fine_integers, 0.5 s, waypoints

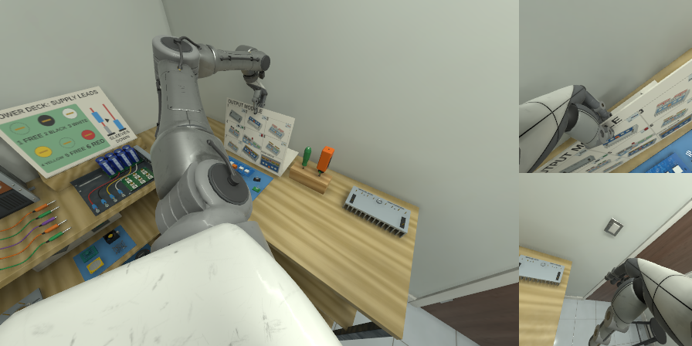R 560 -47 405, 0 0 -100, 100 0 0, 104, tips 9 -10 133, 25 112 135, 7 113 135, -11 113 131. L 454 812 275, -28 -13 -95, -87 -39 31, 0, tips 17 -41 134, 28 -55 135, 7 -55 135, -11 -55 130. Base. Head 63 45. Camera 92 75 661, 32 63 -70, 89 -46 0
56031,-4710,40534,-22212,-22214,44,10370,876,-995,13308,2490,11223,13493,654,11267,13535,-1140,11306,13135,45440,81179,27527,24078,-15634,-2431,0,1707,-4136,13368,2752,-5479,13461,678,-5531,13527,-1077,-5525,13025,0,0,0,10971,7791

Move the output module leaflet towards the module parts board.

56014,-4650,40542,-22214,-22217,28,10370,876,-994,13308,2491,11222,13493,654,11266,13535,-1140,11305,13135,48077,82501,25779,24081,-15622,-2403,0,1103,-6958,12164,2151,-4057,12776,576,-4752,13131,-1076,-5066,12867,1,0,-1,10965,7791
